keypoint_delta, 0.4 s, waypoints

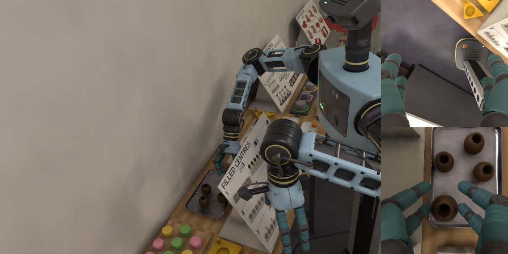R -25 886 942, -24 87 -44, -89 -1 46, 35, tips 19 -26 131, 19 26 131, -19 27 132, -19 -28 132. L 92 599 460, 0 100 0, -9 0 100, 112, tips 19 66 131, 19 -66 131, -19 -66 131, -19 66 131. Base. Camera 1823, -11 56 82, 98 19 0

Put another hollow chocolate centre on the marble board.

R551491592485499499486500519t500500500i500500500m500493498r500506498 L500499502501501499501501499 B500500500
